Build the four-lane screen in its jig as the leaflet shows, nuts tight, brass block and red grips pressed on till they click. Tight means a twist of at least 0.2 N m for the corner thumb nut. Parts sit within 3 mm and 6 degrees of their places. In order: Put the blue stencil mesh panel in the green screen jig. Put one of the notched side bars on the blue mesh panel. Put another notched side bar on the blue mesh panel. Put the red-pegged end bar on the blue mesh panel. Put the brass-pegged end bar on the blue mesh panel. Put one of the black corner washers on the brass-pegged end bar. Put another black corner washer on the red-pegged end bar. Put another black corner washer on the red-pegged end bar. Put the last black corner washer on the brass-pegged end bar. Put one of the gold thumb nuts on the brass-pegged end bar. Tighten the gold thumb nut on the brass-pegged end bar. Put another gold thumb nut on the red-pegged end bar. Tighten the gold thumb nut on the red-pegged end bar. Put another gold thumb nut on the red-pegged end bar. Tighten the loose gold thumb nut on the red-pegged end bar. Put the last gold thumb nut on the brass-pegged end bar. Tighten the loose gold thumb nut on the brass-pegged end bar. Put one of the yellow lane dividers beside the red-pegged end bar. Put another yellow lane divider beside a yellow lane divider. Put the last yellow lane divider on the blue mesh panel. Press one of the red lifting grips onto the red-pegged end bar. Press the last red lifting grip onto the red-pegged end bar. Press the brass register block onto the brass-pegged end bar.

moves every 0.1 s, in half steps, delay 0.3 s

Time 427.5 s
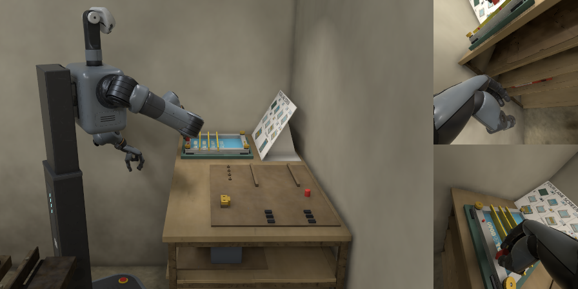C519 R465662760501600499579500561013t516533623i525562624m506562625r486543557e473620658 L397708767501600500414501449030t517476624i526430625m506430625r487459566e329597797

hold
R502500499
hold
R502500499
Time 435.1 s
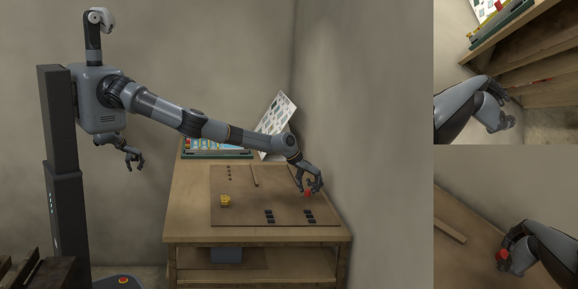C519 R588675630501600500600499496026t516526624i526569624m506567624r487541567e478605609 L397708767501600500414501449030t517476624i526430625m506430625r487459566e329597797

Rt500504500i500497500m500496500
Rt500499500i500497501m500501500
Ri500497501m500501500
Rt501506499i500499500m500497499
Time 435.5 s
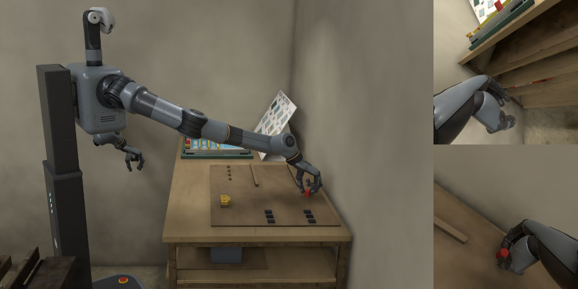C519 R588676630501600500600499496018t517530624i525566624m506563624r487541567e478605609 L397708767501600500414501449030t517476624i526430625m506430625r487459566e329597797

Rt502516496i500496498m500492498r500500497
Rt502517495i500495497m500492497
Rt501517494i499492497m500491496r500500497
Rt501517494m500490496r500500497
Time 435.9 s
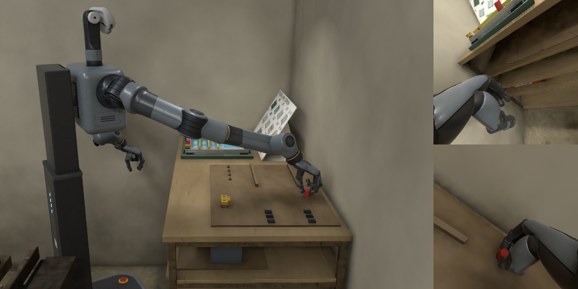C519 R588676630501600500600499496016t517531624i525564625m506563625r487541567e478605609 L397708767501600500414501449030t517476624i526430625m506430625r487459566e329597797

Rr500500497
Rr500500497
Rr500500497
hold
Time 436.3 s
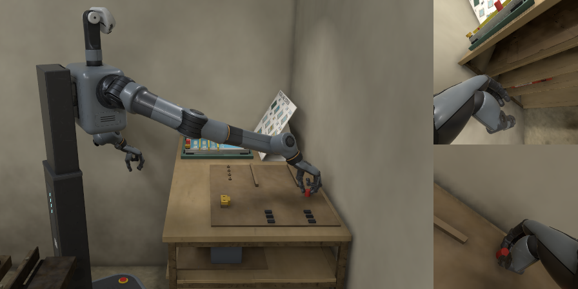C519 R588676630501600500600499496013t517533623i525564624m506562625r487541563e478605609 L397708767501600500414501449030t517476624i526430625m506430625r487459566e329597797

Rr500501497
hold
R498490501
R498474501r500501499
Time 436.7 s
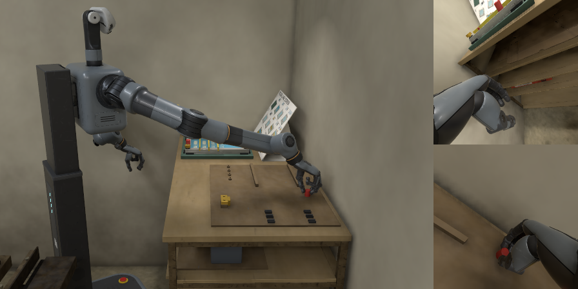C519 R588676630501600500600499496013t517533623i525564624m506562625r487541560e478605609 L397708767501600500414501449030t517476624i526430625m506430625r487459566e329597797

R487454513500496500500
R469438538501492502500e491460456
R450442563500488500500t502518494m500489495e487460454
R435458585500486500500t502520493i499490497m500488495e486472463
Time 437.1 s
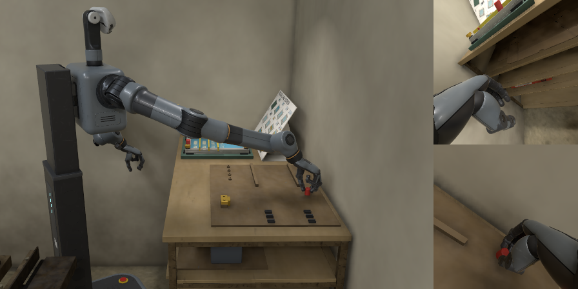C519 R588672631501600500600499497013t517533623i525564624m506562625r487542557e477603606 L397708767501600500414501449030t517476624i526430625m506430625r487459566e329597797

R423476597500486503500t502523492i499489497m500487494e486484473
R420486599500486503500t503524491e492490483
R423492599500486500500m500487494e497494492
R423494599500486500500i499489496e501500502
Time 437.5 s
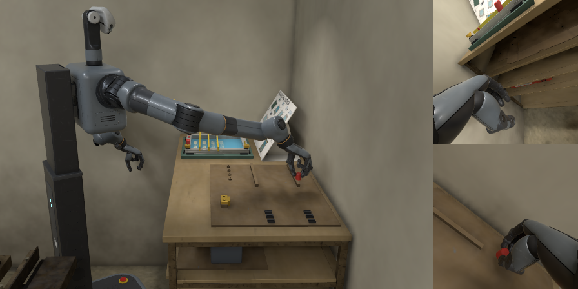C519 R578662643501600500600499504013t517533623i525564624m506562624r486543557e475597599 L397707767501600500414501449030t517476624i526430625m506430625r487459566e329597797

R422494601501484502500e505508509
R422494601500482503500
R423496599498484501500
R423498599500484500500
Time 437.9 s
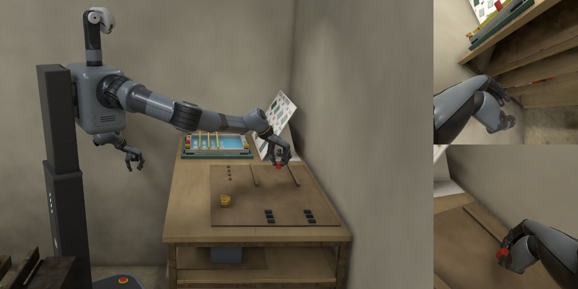C519 R561659665501600500599499515013t517534623i525563624m506562624r486543557e474596597 L397708767501600500414501449030t517476624i526430625m506430625r487459566e329597797

R422498598501482502500
R422498598501482502500e515522542
R423498599500484500500e517520548
R423498599500484500500e518522558
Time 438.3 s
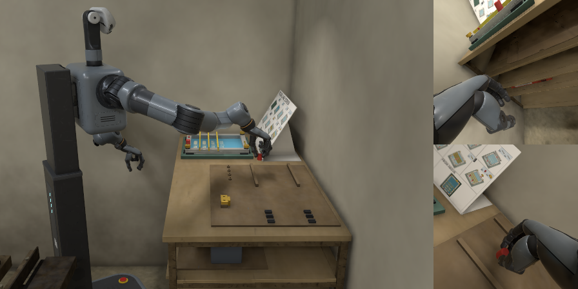C519 R544658687501600500596499527013t516533623i525563624m506562624r486543557e476600601 L397708767501600500414501449030t517476624i526430625m506430625r487459566e329597797

R422500598500482500500
R422500598500482500500
R422500598500484500500t502521492i499491497m500488494r500501499
R425498598500484500500t501516494i500493498m500490495e508518578
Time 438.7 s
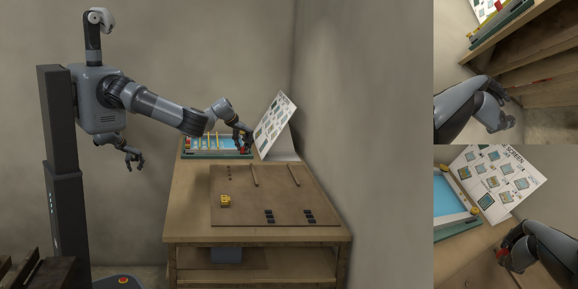C519 R527658709501600500592499539013t516533623i525563624m506562624r486543557e479605611 L397708767501600500414501449030t517476624i526430625m506430625r487459566e329597797

R423498599500482500500e506512582
R422500598500484500500t502518494m500489495e500512584
R422500598500484500500e494512586
R423500597500484500500e490508590
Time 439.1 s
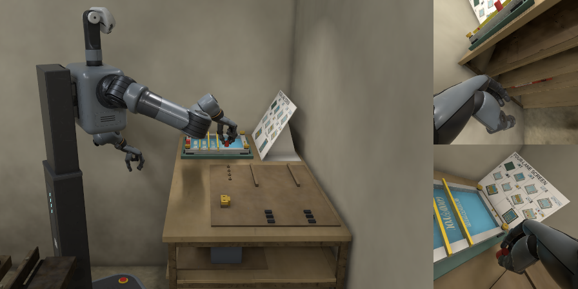C519 R509658733501600500586499552013t516533623i525563624m506562624r486543556e481611632 L397707767501600500414501449030t517476624i526430625m506430625r487459566e329597797

R422500598500484500500t502519493i499492498e482508591
R422500598503486500500t502522492i499491497m500488494e477504593
R423500597503486500500t503524491i499489497m500487494e471498592
R423500597502486499500e464494593
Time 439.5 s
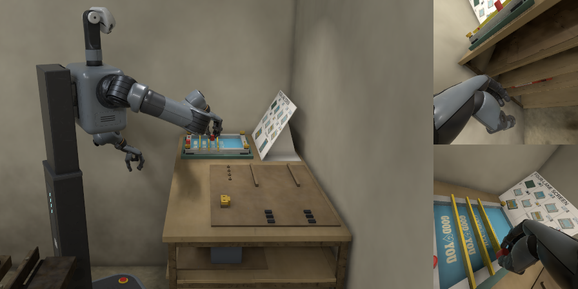C519 R494658752501600499579500561013t516533623i525563624m506562624r486543556e480612646 L397708767501600500414501449030t517476624i526430625m506430625r487459566e329597797

R427502594502488499500i499490497e457494590
R432504585500490500500e454492580
R449510564500490500500
R470516536
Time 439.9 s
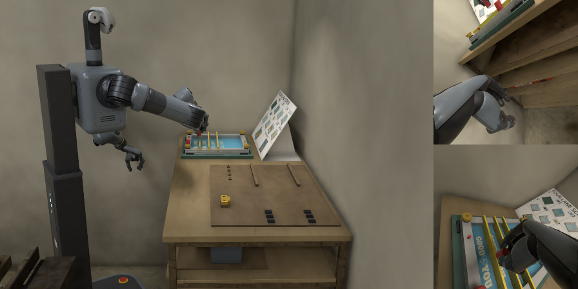C519 R477658774501600499572500569013t516533623i525563624m506562624r486543556e474612667 L397707767501600500414501449030t517476624i526430625m506430625r487459566e329597797

R490516513503496500500
R500508503t502521492i499491497m500488494
Rt502516495i500494498m500490496
R500500500
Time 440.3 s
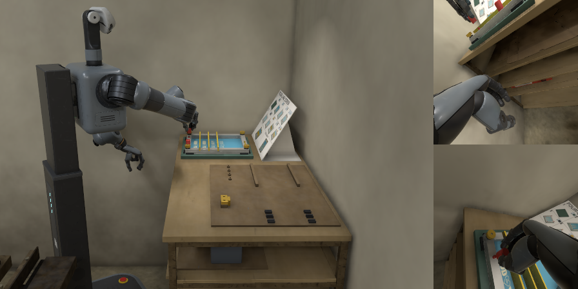C519 R465661789501600499568500574013t516533623i525563624m506562624r486543556e465611681 L397708767501600500414501449030t517476624i526430625m506430625r487459566e329597797

hold
hold
hold
hold
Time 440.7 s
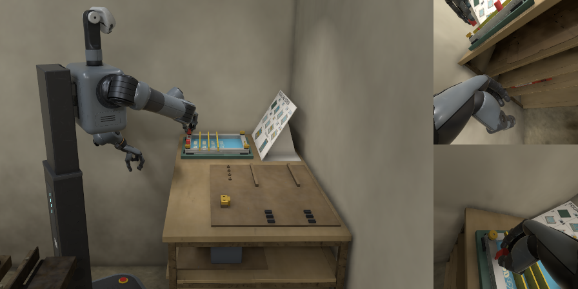C519 R465662789501600500567499574013t516533623i525564624m506562624r486543556e465612681 L397708767501600500414501449030t517476624i526430625m506430625r487459566e329597797

hold
R500504500
R499508498503500500500
R499508498
R502508499
hold
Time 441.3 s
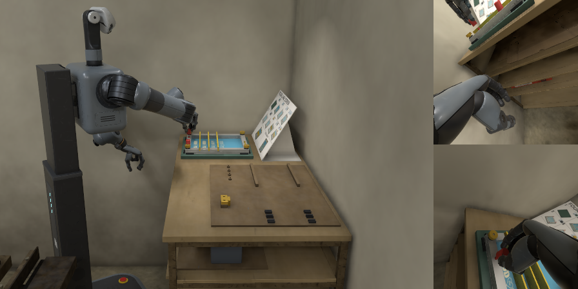C519 R465662789501600500567499574013t517533623i525563624m506562624r486543556e465612681 L397708767501600500414501449030t517476624i526430625m506430625r487459566e329597797

hold
hold
R499502498
R499506498
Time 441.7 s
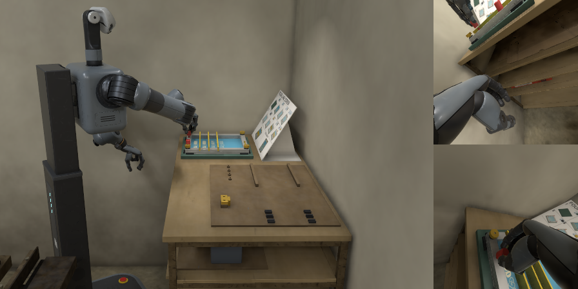C519 R465664789501600501567499574013t517533623i525563624m506562624r486543556e465613680 L397708767501600500414501449030t517476624i526430625m506430625r487459566e329597797

R500510500
R500512500
R500512500
R500514500501502502500t502518494i500493498m500489495
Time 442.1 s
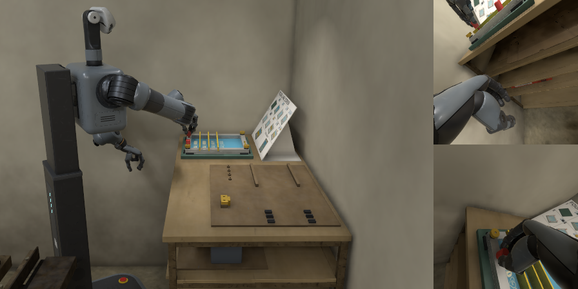C519 R465665789501600501567499574013t517533623i525563624m506562624r486543556e465613680 L397708767501600500414501449030t517476624i526430625m506430625r487459566e329597797

R500512500t502519493m500488495
R499512498t502521492i499492497m500488494
Rt502523491i499491497m500487494
R498510501t502524491i499490497m500486494
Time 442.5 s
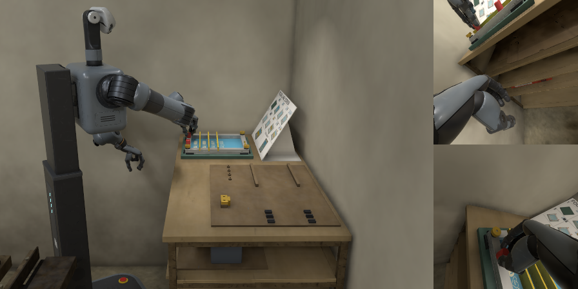C519 R465667789500600502568498574013t516533623i525563624m506562624r486543556e464614680 L397708767501600500414501449030t517476624i526430625m506430625r487459566e329597797

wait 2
Rt502515495i500494498m500491496
R498508501t500502500i500499500m500498500
Rt500499500i500501500m500501500
Rt500499500i500502500m500502500
Rt500499500i500502500m500502500
R500500500t500498500i500503500m500502500
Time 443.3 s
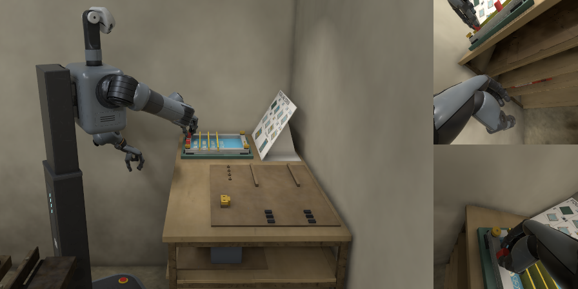C519 R465667789501600502568498574014t516532623i525564624m506562624r486543556e464615680 L397707766501600500414501449030t517476624i526430625m506430625r487459566e329597797

R500482500t501491500i501507500m500507500r500499503
R502464493t501485500i501513501m500515500r500499505
R517458464500504500500t501484500i501515500m500515500r500499505e534488468
R534462427500508500500t500489500i501509500r500499505e550494437
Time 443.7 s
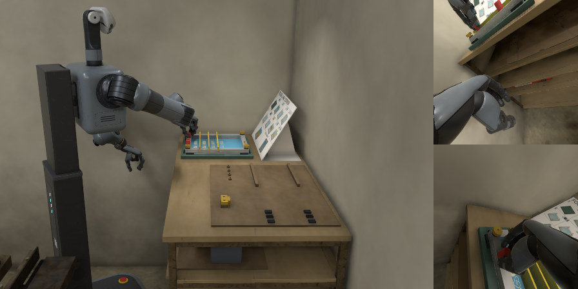C519 R465668789500600502568499574020t516530624i525567624m506566624r486543556e464615680 L397708767501600500414501449030t517476624i526430625m506430625r487459566e329597797

R544474401500512500500i500503500m500503500r500499505e551504413
R547484386498514501500r500499504e546508400
R545492383498514501500r500499503e538508396
R542496382498514501500e528506394
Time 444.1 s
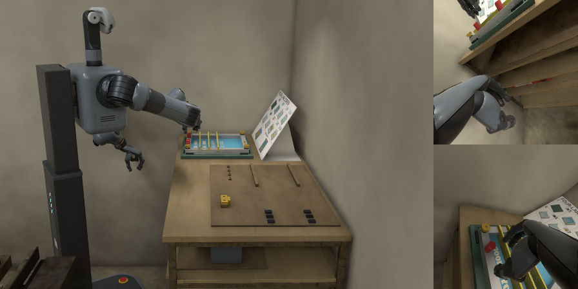C519 R471659776501600503571498570052t517513624i527581625m506581624r487541563e473614668 L397708767501600500414501449030t517476624i526430625m506430625r487459566e329597797

R541498381497516500500e519504393
R539498382497516500500e513498390
R538498381498516501500e505492391
R537500379498518501500e497486390
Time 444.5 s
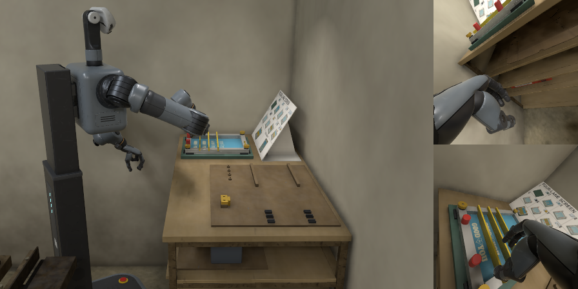C519 R479658753501600503578498563052t517512624i527581625m506581624r487541566e478615650 L397707767501600500414501449030t517476624i526430625m506430625r487459566e329597797

R535500377498518501500e489480389
R534500379498518501500e481472390
R532502380498518501500e473464389
R531502378497518500500e467452394
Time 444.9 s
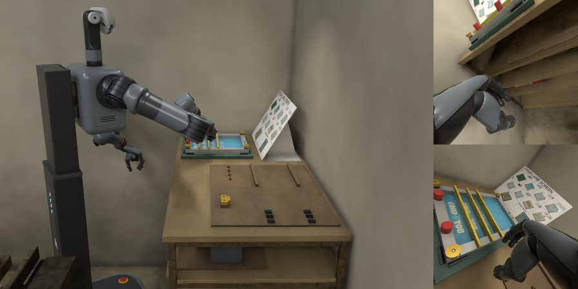C519 R487657727501600502585498553052t517512624i527581625m506581624r487541566e480614626 L397707767501600500414501449030t517476624i526430625m506430625r487459566e329597797

R531502378497518500500e460440399
R528502378498520501500e453428405
R525502378498520501500e447410414
R525504378498518501500
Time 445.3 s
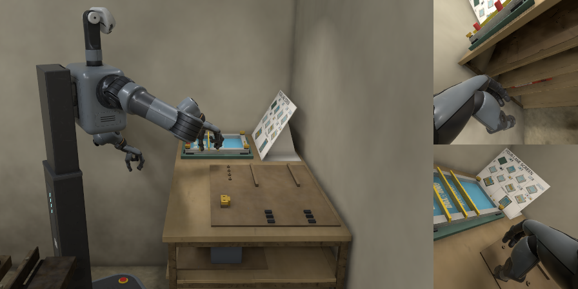C519 R494657701501600502591498541052t517512624i527581625m506581624r487541566e474606601 L397708767501600500414501449030t517476624i526430625m506430625r487459566e329597797

R524504379498518501500
R523504377498518501500
R523506377498516501500
R520506377498516501500
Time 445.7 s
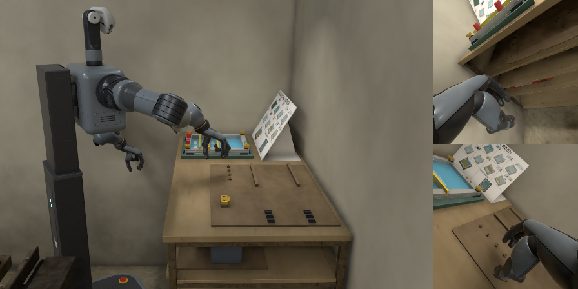C519 R500658673501600501596499528052t517512624i527581625m506581624r487541566e462586582 L397708767501600500414501449030t517476624i526430625m506430625r487459566e329597797

R520506377500516500500
R517508377500516500500
R514512376500516500500
R514518379500514500500
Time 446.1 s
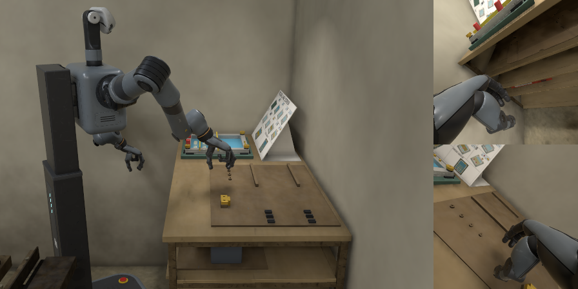C519 R504659647500600500599500516052t517512624i527581625m506581624r487541566e449558578 L397708767501600500414501449030t517476624i526430625m506430625r487459566e329597797

R508528391498512501500
R505536409498510501500
R503538446500508500500
R501534479
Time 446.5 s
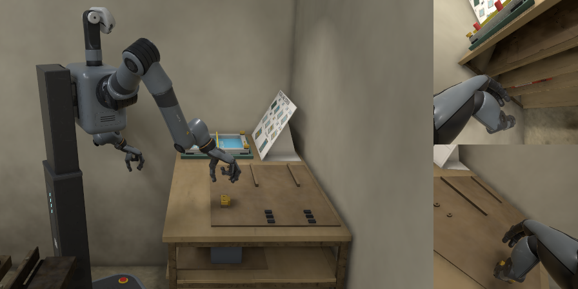C519 R507662620501600500600499505052t517512624i527581625m506581624r487541566e441545581 L397708767501600500414501449030t517476624i526430625m506430625r487459566e329597797

R499520496
hold
hold
hold
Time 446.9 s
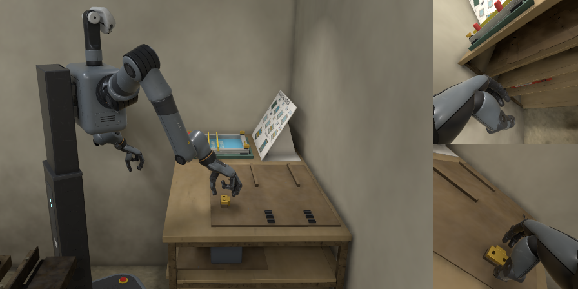C519 R507670610500600500600500500052t517512624i527581625m506581624r487541566e441549578 L397707766501600500414501449030t517476624i526430625m506430625r487459566e329597797

R500500500
hold
hold
hold
R501504502t500503500i500497500m500497500
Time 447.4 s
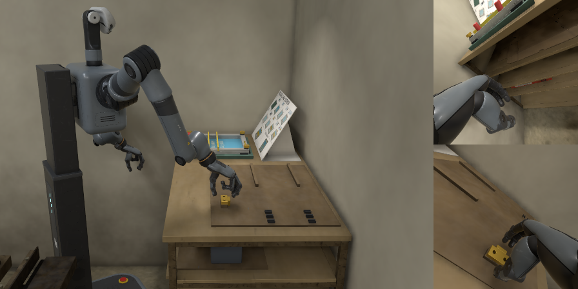C519 R507670610500600500600500500052t517512624i527581625m506581624r487541566e442550578 L397708767501600500414501449030t517476624i526430625m506430625r487459566e329597797

R502510503t500505500i500495500m500495500
R502518503t500505500i500495500
R502524503501498502500t500505500i499495500m500495500
R501522502t500504500i499494500m500495500
R500514500500500500500t500504500i499494500m500495500
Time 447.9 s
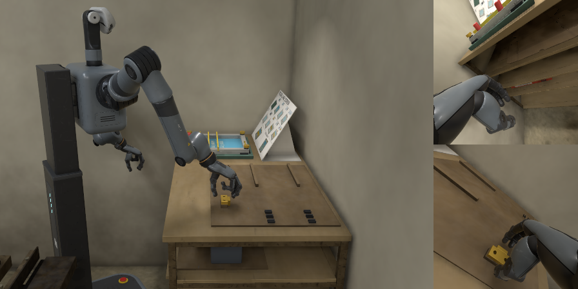C519 R507671610500600500600500500047t517514624i526578625m506578624r487541566e442551578 L397708767501600500414501449030t517476624i526430625m506430625r487459566e329597797

Rt500504500i499494500m500495500
R497502500t500504500i500500499m500501500
Rt500504500i500501500
Rt500505500
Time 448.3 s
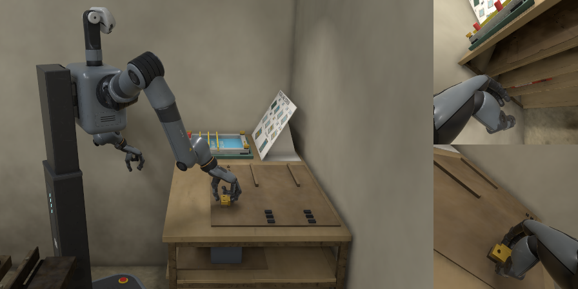C519 R508675611500600501600500501036t517520624i526572625m506573624r487541566e444555577 L397707767501600500414501449030t517476624i526430625m506430625r487459566e329597797

Rt500505500
Rt500504499i500496499m500498499
Rt501515496i499490498m500492498r500500498
Rt503525491i499485496m500487496r500500497
